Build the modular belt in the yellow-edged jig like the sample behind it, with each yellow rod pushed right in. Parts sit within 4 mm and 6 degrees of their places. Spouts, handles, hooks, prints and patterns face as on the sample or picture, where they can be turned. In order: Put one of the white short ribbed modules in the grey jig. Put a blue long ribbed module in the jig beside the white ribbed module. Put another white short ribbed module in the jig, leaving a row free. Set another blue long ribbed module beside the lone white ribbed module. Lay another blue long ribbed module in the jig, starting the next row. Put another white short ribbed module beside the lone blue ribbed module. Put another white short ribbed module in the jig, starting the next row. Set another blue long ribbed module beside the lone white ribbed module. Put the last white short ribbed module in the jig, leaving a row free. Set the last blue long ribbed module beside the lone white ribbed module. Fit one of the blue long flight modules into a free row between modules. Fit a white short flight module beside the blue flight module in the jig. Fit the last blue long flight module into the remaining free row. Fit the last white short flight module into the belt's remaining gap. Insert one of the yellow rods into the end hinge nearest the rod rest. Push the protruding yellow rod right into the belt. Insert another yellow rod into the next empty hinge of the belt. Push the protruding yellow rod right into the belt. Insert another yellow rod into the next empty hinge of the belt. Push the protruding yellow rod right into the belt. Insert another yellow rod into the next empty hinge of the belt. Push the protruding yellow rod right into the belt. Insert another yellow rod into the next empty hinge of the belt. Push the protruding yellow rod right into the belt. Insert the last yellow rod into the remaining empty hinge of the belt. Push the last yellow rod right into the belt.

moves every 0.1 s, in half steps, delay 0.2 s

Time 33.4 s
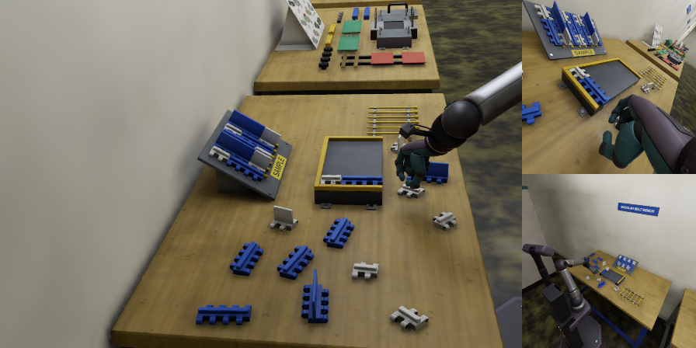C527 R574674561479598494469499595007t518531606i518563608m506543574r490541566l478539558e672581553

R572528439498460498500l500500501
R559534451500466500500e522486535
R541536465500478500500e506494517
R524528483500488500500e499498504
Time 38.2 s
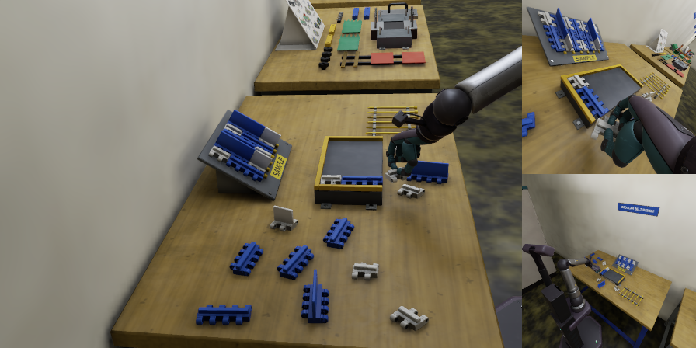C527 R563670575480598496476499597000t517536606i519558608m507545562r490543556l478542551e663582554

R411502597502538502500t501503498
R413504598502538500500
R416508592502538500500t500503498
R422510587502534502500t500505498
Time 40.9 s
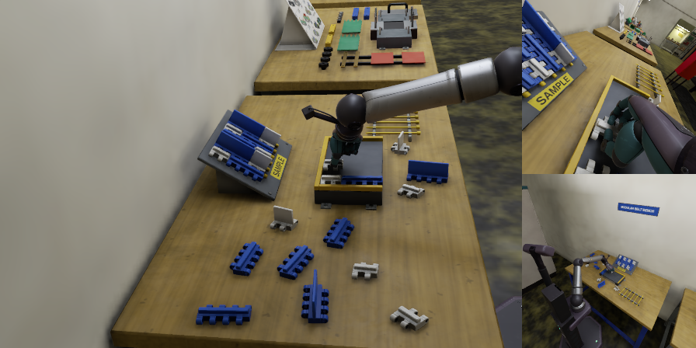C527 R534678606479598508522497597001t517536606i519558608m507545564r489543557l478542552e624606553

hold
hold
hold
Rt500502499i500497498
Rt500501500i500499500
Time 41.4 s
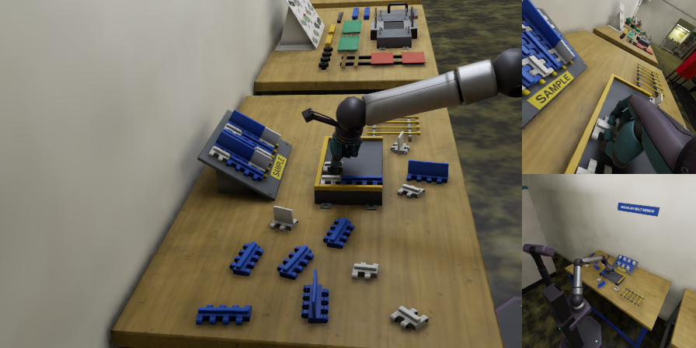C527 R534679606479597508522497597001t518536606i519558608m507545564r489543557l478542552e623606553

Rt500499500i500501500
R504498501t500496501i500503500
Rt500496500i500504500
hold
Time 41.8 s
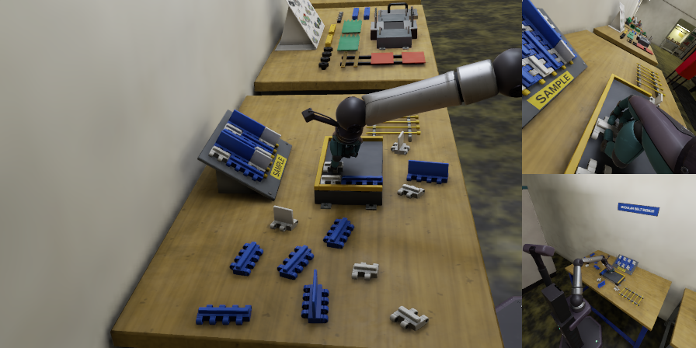C527 R534679606479598508522497597003t517534606i519559608m507545564r489543557l478542552e623606553

Rt500498500
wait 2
R502498502t500499500
R502496502
R502492502
R502488502t500501500i500501499m500499504r500498503l500498502
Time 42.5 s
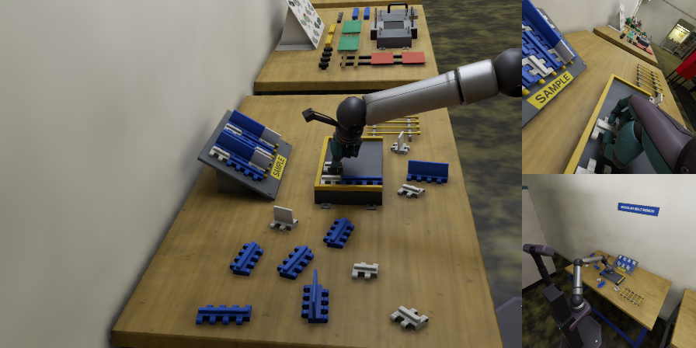C527 R534679606479598508522497597008t517531606i519562608m507545564r489543557l478542552e624606553

R502476500t500500501i499501500m500500506r500499503l500499503
R502466500m500500506r500498506l501498506
R502464500m500500506r500499505l501499504
R502470502m500499505r500499505l500500503
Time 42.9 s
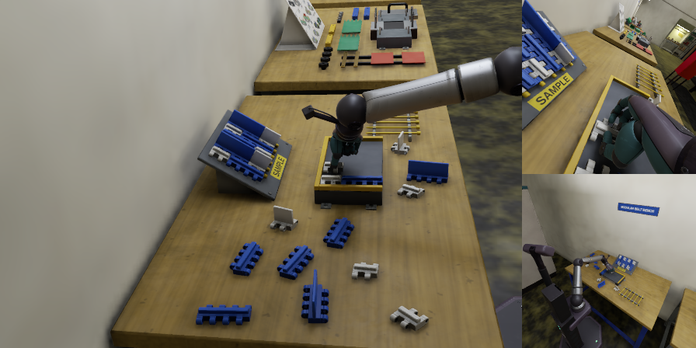C527 R534676606479597508522497597008t517531606i518563608m507544569r490541560l478540555e624605553

R502480502m500500502l500500502
Rm500500502r500500502
hold
hold
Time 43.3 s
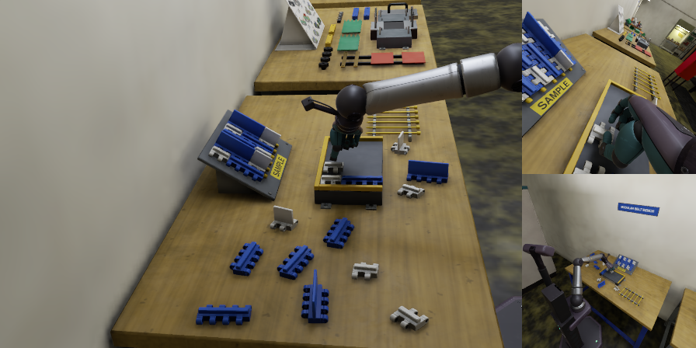C527 R534672606479598508522497597008t517531607i518563608m507544573r490540565l478540559e625603554

Rl501500501
B500504500
B501512500
B503522500
B504532500
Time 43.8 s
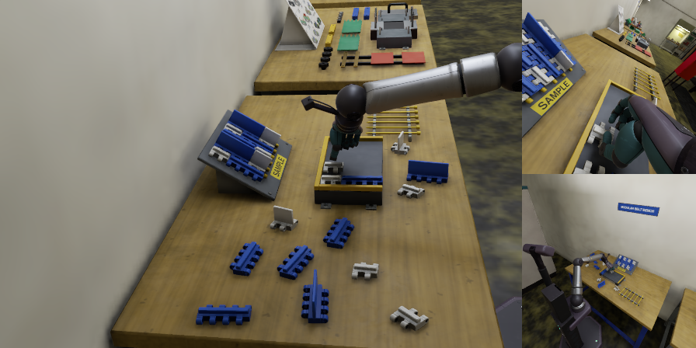C527 R534672605479598508522497597008t517531607i518563608m507544574r490541566l479539560e625603553

B505540500
B506547500
B507553500
B507559500
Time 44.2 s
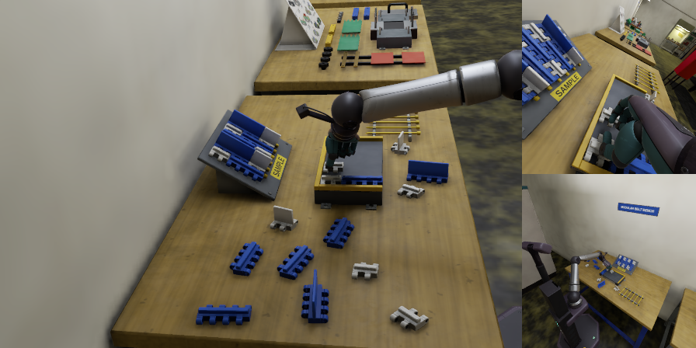C527 R528672589479598508522497597008t517531607i518563608m507544574r490541566l479539560e620603537

B508564499
B508568499
B508570500
B508570500
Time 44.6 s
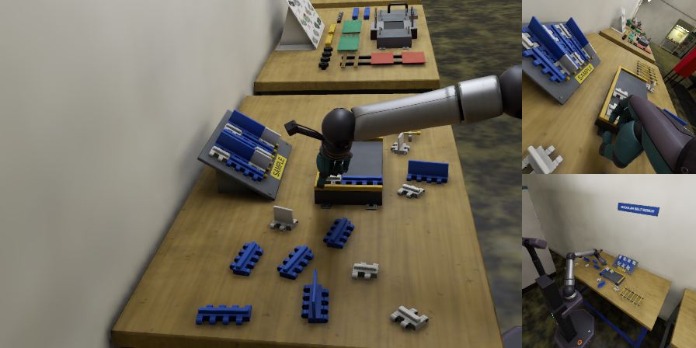C527 R520672563479598508522497597008t517531607i518563608m507544574r490541566l479539560e611603511

B509570500
B509569500
B508567500
B507563500
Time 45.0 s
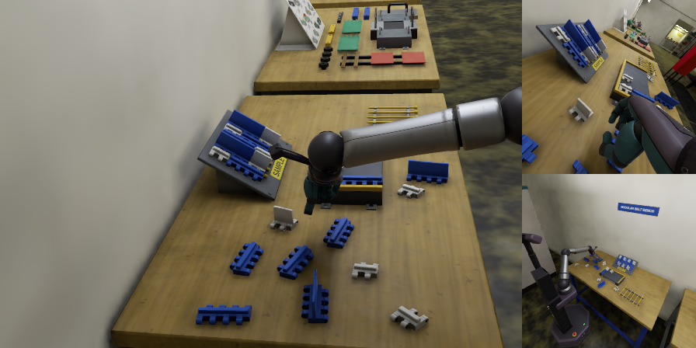C527 R510672535479598508522497597008t517531607i518563608m507544574r490541566l479539560e602603483

R504498502 B507558500
B507552500
B506545500
B504538500
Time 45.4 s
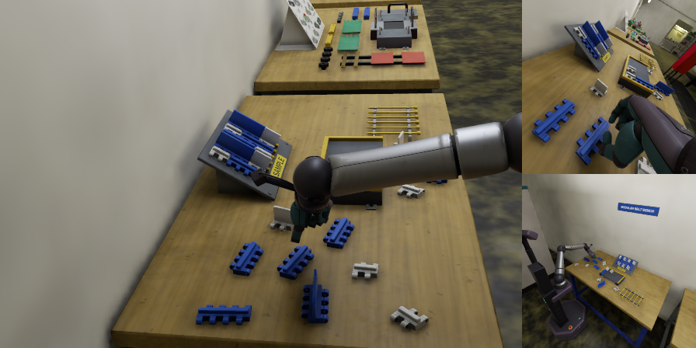C527 R502672511479597508522497597008t517531607i518563608m507544574r490541566l479539560e594603459

B503529500
B503521499
B502511500
hold
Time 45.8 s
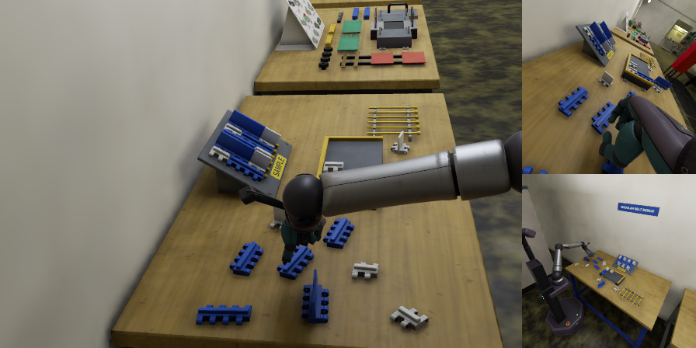C527 R498672498479597508522497597008t517531607i518563608m507544574r490541566l479539560e590603446

hold
hold
hold
hold
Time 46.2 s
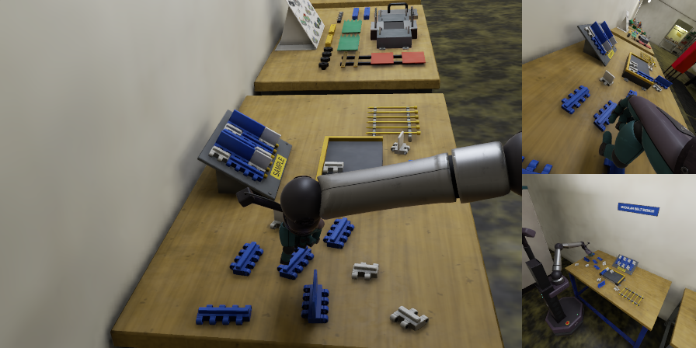C527 R498672498479597508522497597008t517531607i518563608m507544574r490541566l479539560e589603445

hold
hold
R491498495
R474498485500498502500
R446500469499494504500
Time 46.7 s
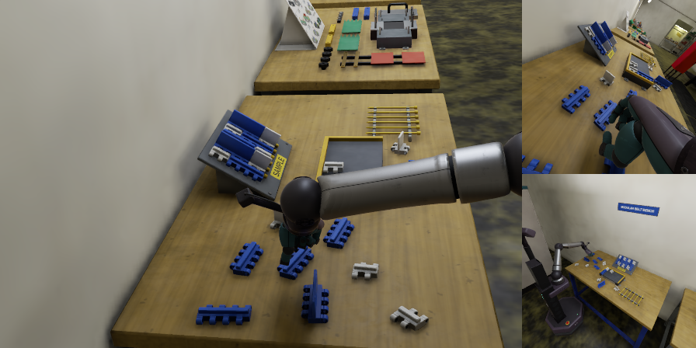C527 R498672497479597508522497597008t517531607i518563608m507544574r490541566l479539560e589604445

R421504456499492506500
R402510443497490506500
R395518440497490506500
R399530441497490506500
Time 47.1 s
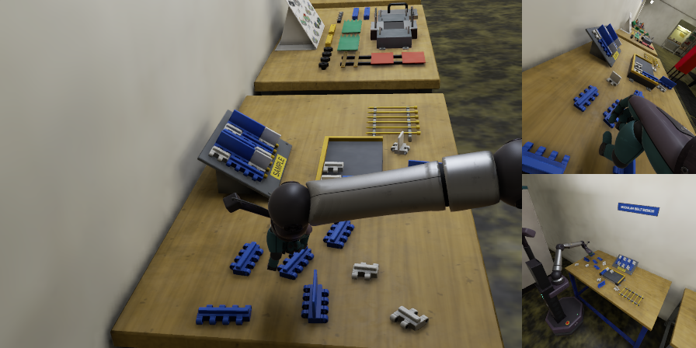C527 R487672491477597507519498598008t517531607i518563608m507544574r490541566l479539560e582612446

R408538448497490506500
R434540461497492506500
R463536477
R485522490
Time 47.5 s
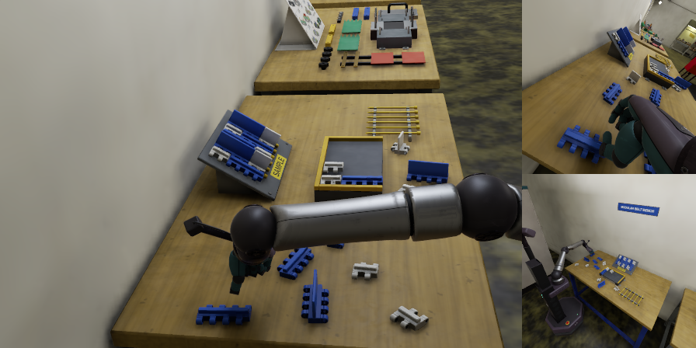C527 R471677482475597505514499599008t517531607i518563608m507544574r490541566l479539560e572625450

hold
hold
hold
R504512502
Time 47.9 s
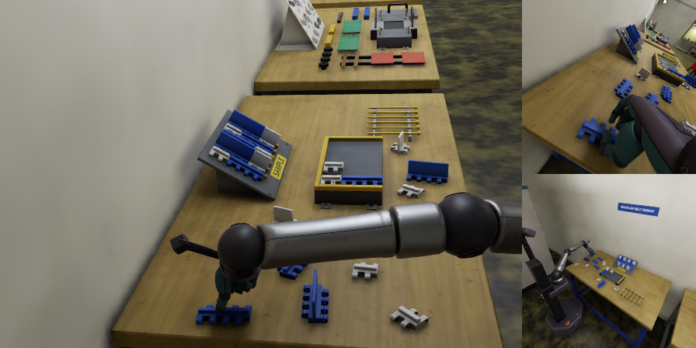C527 R466682479473596503512500599008t517531607i518563608m507544574r490541566l479539560e568632453

R504524501500498500500
R504534501
R502532500
R504524502
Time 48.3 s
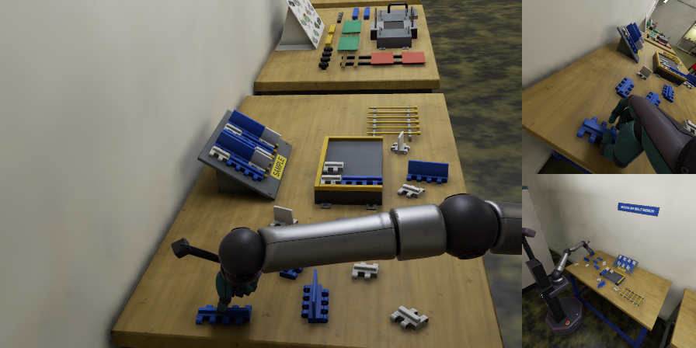C527 R466686478473596503512500599008t517531607i518563608m507544574r490541566l479539560e568632452

R502516502
hold
hold
hold
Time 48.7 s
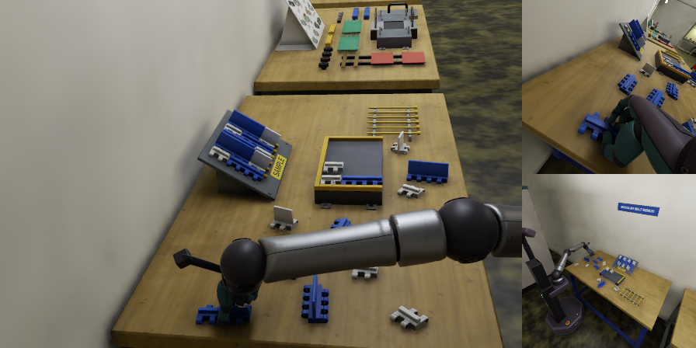C527 R466689478473596503511500599008t517531607i518563608m507544574r490541566l479539560e568633451

hold
Rt500505500i501494500
hold
Ri500499500
Rt501503498i501495497m500500499
Rt501512492i502487491m500500497r500500498l500500498
